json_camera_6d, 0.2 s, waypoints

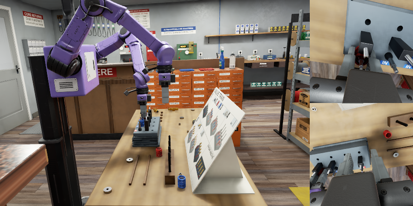R 49 -17 1017, 5 97 24, -7 25 -97, 38. L -61 66 1255, 5 97 25, -7 25 -97, 26. Base. Camera 474, -5 -97 -25
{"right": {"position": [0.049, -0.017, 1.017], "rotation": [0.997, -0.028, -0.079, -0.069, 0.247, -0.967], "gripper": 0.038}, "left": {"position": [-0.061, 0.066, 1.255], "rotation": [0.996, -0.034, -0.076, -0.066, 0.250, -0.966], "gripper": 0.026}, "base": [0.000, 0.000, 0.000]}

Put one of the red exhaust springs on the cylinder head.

{"right": {"position": [0.059, -0.006, 1.002], "rotation": [0.997, -0.028, -0.078, -0.069, 0.247, -0.967], "gripper": 0.038}, "left": {"position": [-0.061, 0.067, 1.255], "rotation": [0.997, -0.033, -0.076, -0.066, 0.252, -0.965], "gripper": 0.038}, "base": [0.000, 0.000, 0.000]}
